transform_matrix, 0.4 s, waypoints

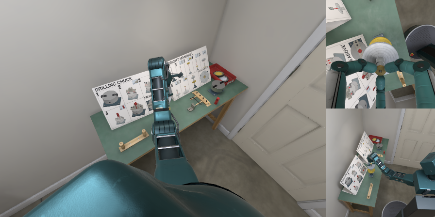R 452 442 265, 0 0 -100, -89 -46 0, 20, tips 0 -18 136, 16 9 137, -17 10 137. Base. Head 46 52. Camera 82 54 825, 42 44 -79, 72 -69 0
matrix: 0.461 -0.887 0.000 0.452 -0.887 -0.461 0.002 0.442 -0.002 -0.001 -1.000 0.265; gripper: 0.020; thumb: 0.000 -0.018 0.136; index: 0.016 0.009 0.137; middle: -0.017 0.010 0.137
base: 0.000 0.000 0.000
head: 0.806 0.913

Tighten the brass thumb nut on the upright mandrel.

matrix: 0.242 -0.970 0.006 0.452 -0.970 -0.242 0.002 0.441 -0.001 -0.006 -1.000 0.265; gripper: 0.003; thumb: 0.000 -0.016 0.134; index: 0.011 0.006 0.134; middle: -0.012 0.007 0.134
